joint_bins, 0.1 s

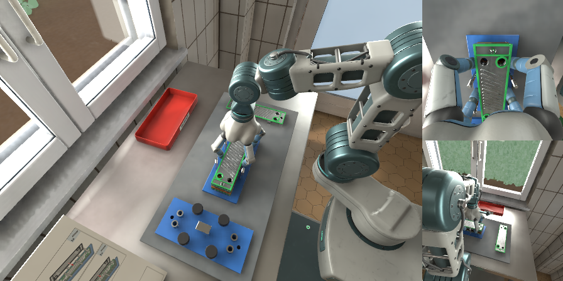R joints 25 -37 -4 121 0 63 -126, 493 -9 973, 0 0 -100, -75 66 0, 83, tips 0 -51 157, 52 0 157, 0 52 157, -51 0 157. Torso joints 557. Base. Camera 380 379 1570, 27 -52 -81, -89 -45 -2

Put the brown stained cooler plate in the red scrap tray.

128 128 126 124 128 133 128 109 128 128 128 128 128 128 128 128 128 128 128 128 128 128 128 128
